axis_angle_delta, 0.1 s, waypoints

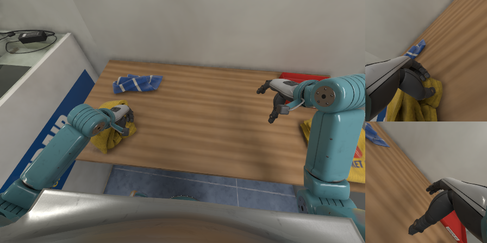R 468 -251 173, 9 1 -100, 99 13 9, 96, tips 15 -12 123, 21 106 124, 4 106 125. L 419 255 49, 0 -1 -100, -100 0 0, 30, tips 15 -26 124, 21 -70 125, 4 -71 125. Base. Head 5 58. Camera 129 6 569, 53 5 -85, 9 -100 0

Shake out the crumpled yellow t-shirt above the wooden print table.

right position: 0.1 0.0 0.0; thumb: 0.0 0.0 0.1; index: 0.0 0.0 0.0; middle: 0.0 0.0 0.0
left position: 0.0 0.0 -0.1; rotation: -0.03 -0.29 -0.96 0.5; gripper: 3.5; thumb: 0.0 0.4 0.1; index: 0.0 -0.2 0.0; middle: 0.0 -0.1 0.0
base: 0.0 0.0 0.0
head: -0.8 0.1
